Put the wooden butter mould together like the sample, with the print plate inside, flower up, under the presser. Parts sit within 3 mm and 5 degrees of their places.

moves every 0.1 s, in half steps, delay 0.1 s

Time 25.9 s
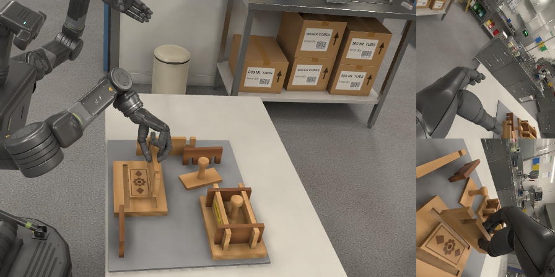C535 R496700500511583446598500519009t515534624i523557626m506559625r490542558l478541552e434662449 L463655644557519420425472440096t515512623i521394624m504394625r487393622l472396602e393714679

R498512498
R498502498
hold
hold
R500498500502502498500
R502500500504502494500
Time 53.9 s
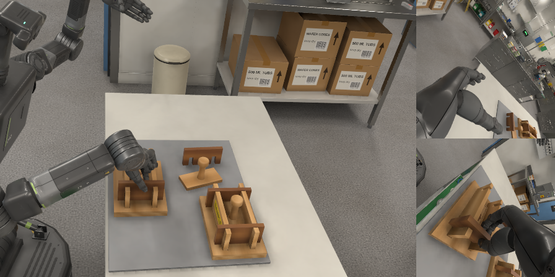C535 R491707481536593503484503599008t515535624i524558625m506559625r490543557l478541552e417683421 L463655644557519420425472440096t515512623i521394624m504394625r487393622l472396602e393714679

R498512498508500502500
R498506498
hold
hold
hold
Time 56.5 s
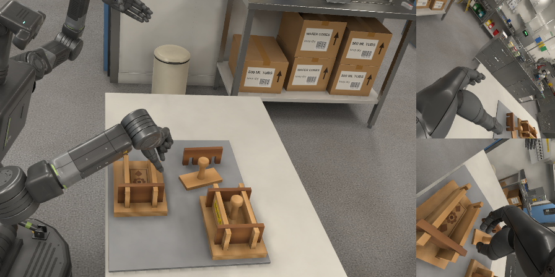C535 R502696495541591508482500598026t515526625i524567625m506567625r490540566l479539560e428677431 L463655644558519420425472440096t515512623i521394624m504394625r487393622l472396602e393714679

R569496591504496486500e559496575
R569500591504496486500e557498581
R569500591504496486500e553498588
R569502591502496486500
R567504589502496486500
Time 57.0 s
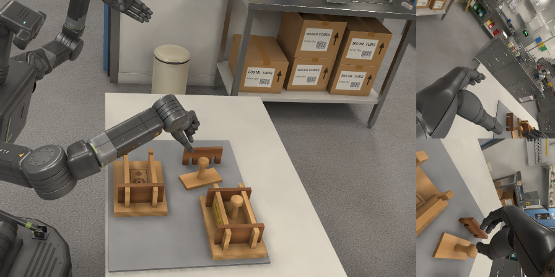C535 R520697519550586511478500598026t515526625i524567625m506567625r490540566l479539560e443676451 L463655644558519420425472440096t515512623i521394624m504394625r487393622l472396602e393714679

R553516570502496488500
R530530540502498492500
R510532512
R500516500
hold
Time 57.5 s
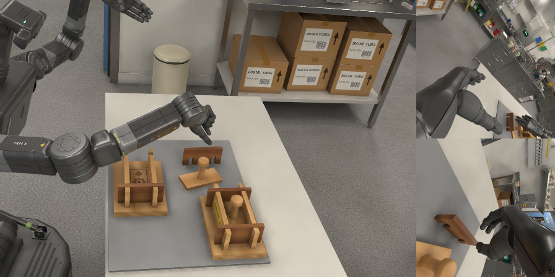C535 R532702534556582514476500597026t515526625i524567625m506567625r490540566l479539560e450680467 L463655644557519420425472440096t515512623i521394624m504394625r487393622l472396602e393714679

hold
hold
R498518498
R498536498500500498500e500516488
R498546496e500518486
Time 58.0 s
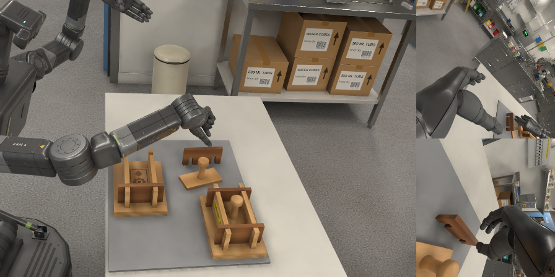C535 R532703535556582514476500597026t515526625i524567625m506567625r490540566l479539560e450681466 L463655644557519420425472440096t515512623i521394624m504394625r487393622l472396602e393714679

R498538498
R498530500
R496526498
R496516498
hold
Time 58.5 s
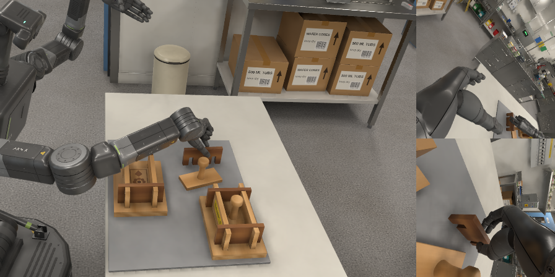C535 R532713535557581514476501597026t515526625i524567625m506567625r490540566l479539560e450685463 L463655644557519420425472440096t515512623i521394624m504394625r487393622l472396602e393714679

hold
hold
Rt500506500i500495500m500495500
hold
Ri500495500m500494500
Rt500505500i500495500m500494500
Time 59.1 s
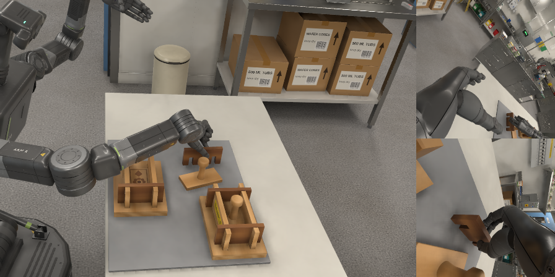C535 R532714534557581514476500597017t515531625i524563625m506563626r490540566l479539560e450685463 L463655644557519420425472440096t515512623i521394624m504394625r487393622l472396602e393714679

Rt500504500i500495500m500494500
Rt500505500i500495500
Rt500503499i499499500m500498499r500500499l500500499
Rt500507497i499498499m500497498r500500497l500500497
R498488498
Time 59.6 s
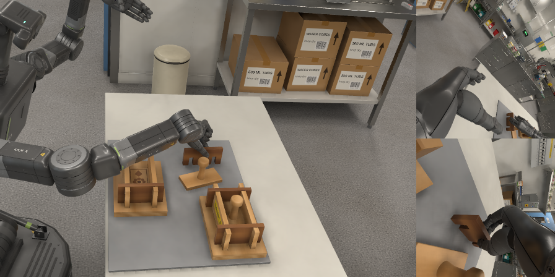C535 R532714535557581514476501597009t515534625i524559626m506558626r490540566l479539559e450685463 L463655644557519420425472440096t515512623i521394624m504394625r487393622l472396602e393714679

R498468498t500509498i499495499m500495498r500500497l501500497
R498442498r500500497l501501497
R496424498
R486418492r500500497l500500498e492458510
R468420486l500500498e482458486
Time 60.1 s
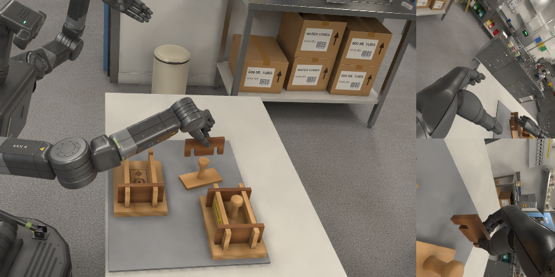C535 R531701534557581514476500597008t515535625i523558626m507558626r491540561l479540555e449679465 L463655644557519420425472440096t515512623i521394624m504394625r487393622l472396602e393714679

R444436473500502500500e470462450
R418456463502504500500i500496498r499501498l500501499
R404476457t501507498
R398484455500504500500i500497499r500502499
R398488455500504500500t501508497e441488419
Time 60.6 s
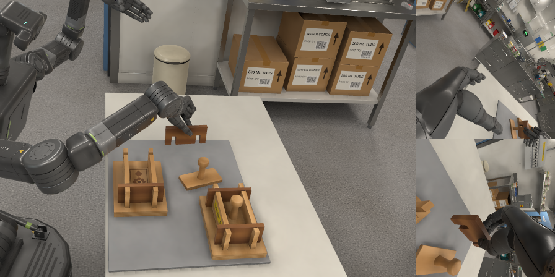C535 R514691527557581513478500598008t515535625i524558625m507558626r490541558l479541553e441673451 L463655644557519420425472440096t515512623i521394624m504394625r487393622l472396602e393714679

R398488455500504502500e437488425
R398490455500504502500i499496498e435492431
R402494457500504502500t500508498e435502435
R420504465r499500499l500501499e448508448
R450518476
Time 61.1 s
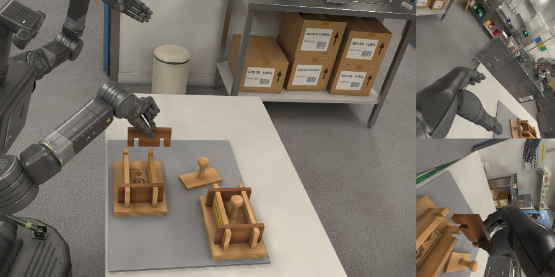C535 R489689516558581510482500598008t516535624i524558625m507558625r490542558l479541553e425672431 L463655644557519420425472440096t515512623i521394624m504394625r487393622l472396602e393714679

R478524488
hold
hold
hold
hold
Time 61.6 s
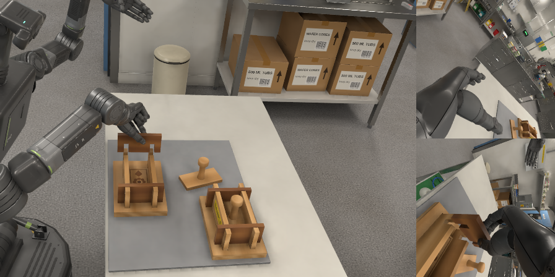C535 R485693514557581510482500598008t516535625i524558625m507558625r490542557l478542552e420674426 L463655644557519420425472440096t515512623i521394624m504394625r487393622l472396602e393714679

hold
hold
R498506498498498500500
R498516498496496500500
R498524498
R498526498
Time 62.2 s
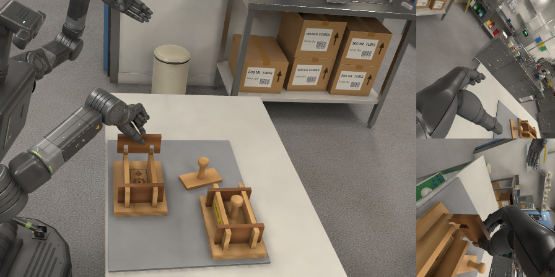C535 R485694514557582510481501598008t516535625i524558625m507558625r490542557l478542552e421675426 L463655644557519420425472440096t515512623i521394624m504394625r487393622l472396602e393714679

R498526498
R498524498
R498514498
hold
hold
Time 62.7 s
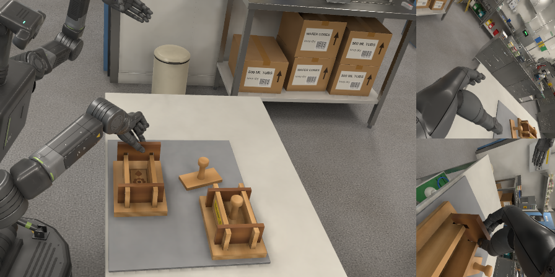C535 R485701514557582510480502598008t516535625i524558625m507558625r490542557l478542552e421677425 L463655644557519420425472440096t515512623i521394624m504394625r487393622l472396602e393714679

R498498498
hold
R498502498
R498508500
R498512500
R498512498e498500500
R498510498
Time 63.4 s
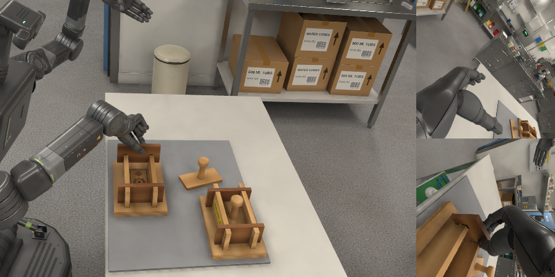C535 R485703514557582510480502598008t516535625i524558625m507558625r490542557l478542552e421678425 L463655644557519420425472440096t515512623i521394624m504394625r487393622l472396602e393714679

R498504498
hold
hold
R498508498504500502500
R498518496506500502500
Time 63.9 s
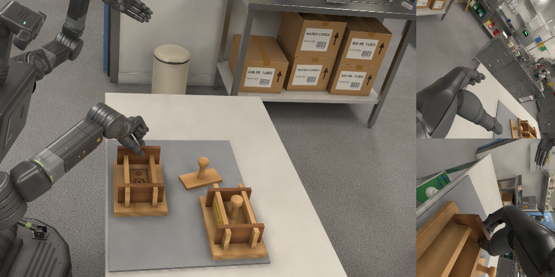C535 R485704514557582510480502598008t515535625i524558625m507558625r490542557l478542552e421678425 L463655644557519420425472440096t515512623i521394624m504394625r487393622l472396602e393714679

R498522496i500497500
R498518498
R498516500496500500500
R498512500494500498500
R498506498494500498500
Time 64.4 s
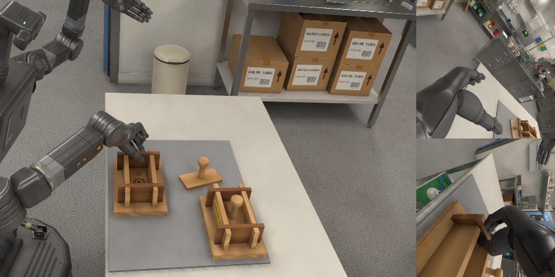C535 R485710514556582511480501598008t516535625i525558626m507558626r490542557l478542552e421681424 L463655644557519420425472440096t515512623i521394624m504394625r487393622l472396602e393714679

R498500498
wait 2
Rt500507498i499498499m499497499
Rt500502500i500499500m500499500
Rt500499500i500501500m500501500
Rt500499500i500501500
Rt500498500i500502500m500502500
Rt500498500i500503500m500503500
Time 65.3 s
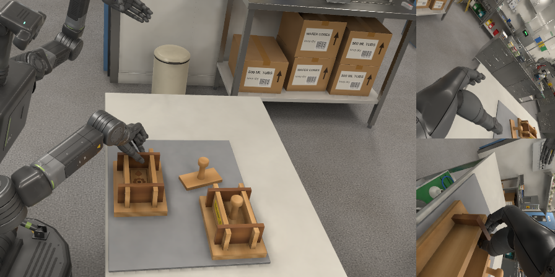C535 R485710514557582509480503598011t515533625i524559626m507559626r490542557l478542552e421680424 L463655644557519420425472440096t515512623i521394624m504394625r487393622l472396602e393714679

R498498498t500495500i500506500m500506500r500500501l500499501
Rt500490500i500510500m500510500r500500502l501498503
Rt500486500i500514500m500514500r500499506l500499502
Rt500487500i499513500m500513500l501498503
Rt500492499r500500504l501498503
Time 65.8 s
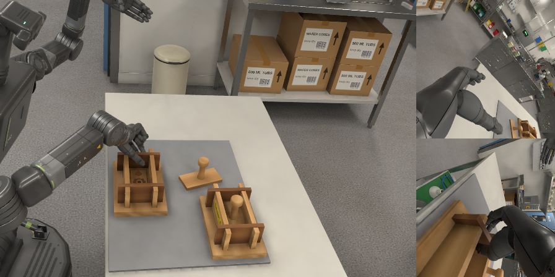C535 R485710514557582509480503598036t515521625i524573626m507572626r490541561l478540554e421680424 L463655644557519420425472440096t515512623i521394624m504394625r487393622l472396602e393714679

Rr500500502
Rr500500502l500500502
hold
R498494498r500500502l500500501
R498476498r500499501l501500501
R500456498500502500500l501500501e500478508
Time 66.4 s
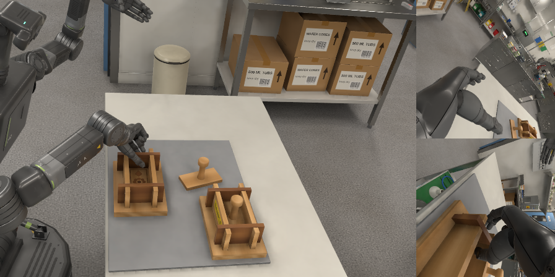C535 R485710514557582509480503598048t515516624i523578626m507578626r490541565l478538558e421680424 L463655644557519420425472440096t515512623i521394624m504394625r487393622l472396602e393714679

R514442500500512500500e504468514
R532444502500522500500l500501501e510462522
R548464504502532500500e516468526
R556482503502538498500e518468530
R558494501502540498500e520472532
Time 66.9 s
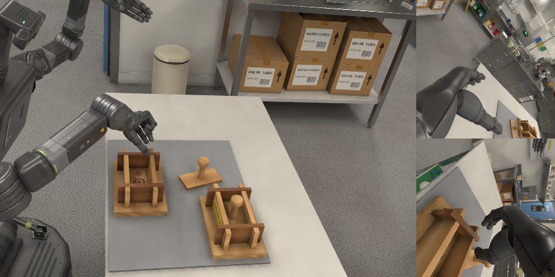C535 R491699514557582502494502600048t515516624i523578626m507578626r490540566l479539559e423673429 L463655644557519420425472440096t515512623i521394624m504394625r487393622l472396602e393714679

R558498501500540498500e522472536
R558498501500540498500e522470540
R560498503500540498500e522468544
R560496501502540498500
R560496501502542498500
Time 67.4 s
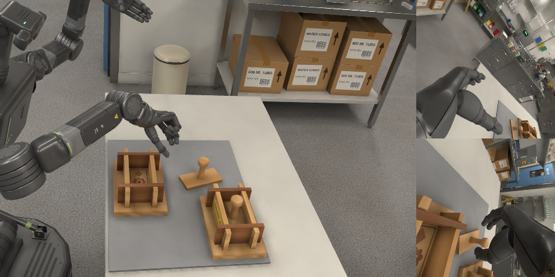C535 R507699514555582482529502596048t515516624i523578626m507578626r490540566l479539560e428666438 L463655644557519420425472440096t515512623i521394624m504394625r487393622l472396602e393714679

R560498501502542498500
R560498503500540498500
R560500501500540500500
R558500501500538500500e529486568
R548502502502532498500
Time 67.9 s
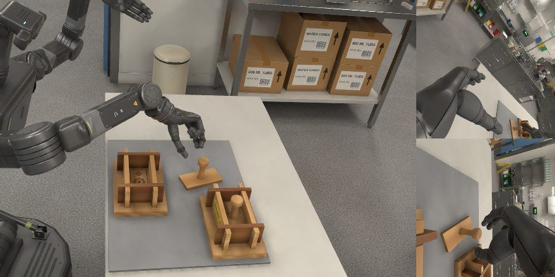C535 R522698515545582465561501580048t515516624i523578626m507578626r490540566l479539560e436661452 L463655644558519420425472440096t515512623i521394624m504394625r487393622l472396602e393714679

R534504500500524498500
R516506498500512498500
hold
R498498498
R498496498500500500500
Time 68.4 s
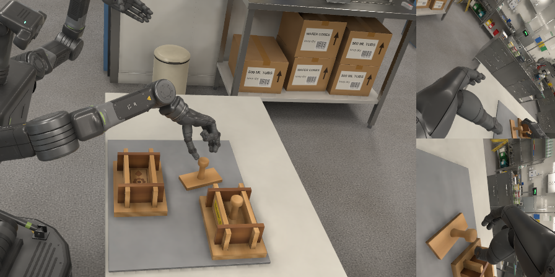C535 R530700515539582458574500567048t515516624i523578626m507578626r490540566l479539560e440660461 L463655644557519420425472440096t515512623i521394624m504394625r487393622l472396602e393714679

hold
hold
R496510498
R496522498
R496528498
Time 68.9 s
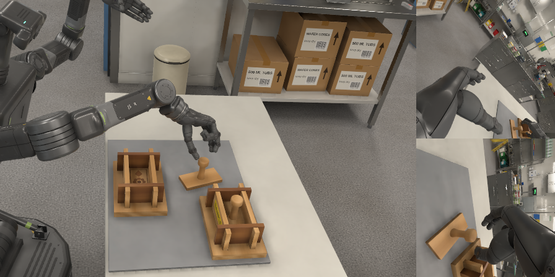C535 R530700515539582457574500567048t515516624i523578626m507578626r490540566l479539560e440660461 L463655644557519420425472440096t515512623i521394624m504394625r487393622l472396602e393714679

R498526498
R498524498
R498520498
hold
hold
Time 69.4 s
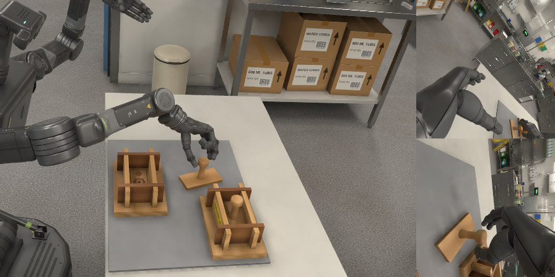C535 R530707515539582457574500567048t515516624i523578626m507578626r490540566l479539560e441663460 L463655644557519420425472440096t515512623i521394624m504394625r487393622l472396602e393714679

hold
Rt500503500i500496499m500496499
Rt500508500i500490499m500491499
Rt500511501i500487500m500488500
Rt500511500i500489500m500488500
Rt500509500i500495500m500495500
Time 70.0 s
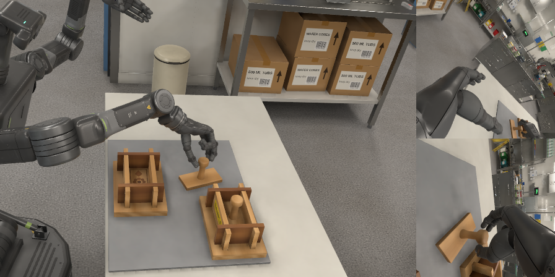C535 R530708515539582457574500567033t515522624i523570625m507570625r490540566l479539560e441663460 L463655644557519420425472440096t515512623i521394624m504394625r487393622l472396602e393714679

Rt500501500m499500500
Rt501514496i499493498m499495497r500500499l500500499
Rt503526491i498486496m499488495r500500497l500500497
R496496498t504532487i498483494m500486493l501500497
R496476498t503529488m500486494r500500497
